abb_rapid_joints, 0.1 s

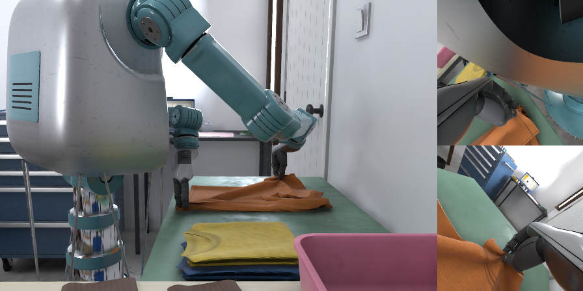R joints 41 30 -38 69 73 -56 -50, 551 -203 819, 5 6 -100, 53 84 7, 0, tips 16 43 123, 22 55 125, 3 53 124. L joints 48 -12 -97 88 56 -71 -33, 159 -165 808, 15 14 -98, 66 73 20, 0, tips 13 -44 122, 21 -55 124, 5 -54 125. Torso joints 347. Base. Camera -451 -872 1097, 72 68 -15, 69 -73 1
T_ROB_R: MoveAbsJ [41.1,30.4,-37.5,69.2,72.6,-56.5,-49.5], vmax, fine, tool0;
T_ROB_R: g_MoveTo 0.0;
T_ROB_R: Set_thumb [15.8,42.5,122.8];
T_ROB_R: Set_index [21.9,55.4,125.2];
T_ROB_R: Set_middle [3.4,53.4,123.7];
T_ROB_L: MoveAbsJ [47.6,-11.8,-96.8,87.7,55.9,-70.5,-32.9], vmax, fine, tool0;
T_ROB_L: g_MoveTo 0.0;
T_ROB_L: Set_thumb [12.7,-43.9,122.1];
T_ROB_L: Set_index [21.0,-54.8,124.5];
T_ROB_L: Set_middle [4.9,-54.3,124.6];
Set_torso [347.4];
Set_base [0.0,0.0,0.0];

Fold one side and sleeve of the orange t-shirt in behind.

T_ROB_R: MoveAbsJ [41.6,29.6,-37.6,68.2,72.9,-56.5,-50.8], vmax, fine, tool0;
T_ROB_R: Set_thumb [19.7,73.7,105.6];
T_ROB_R: Set_index [19.3,32.1,113.5];
T_ROB_R: Set_middle [4.6,44.1,118.7];
T_ROB_L: Set_thumb [19.5,-73.2,106.1];
T_ROB_L: Set_index [19.5,-33.1,113.5];
T_ROB_L: Set_middle [4.8,-44.5,118.8];
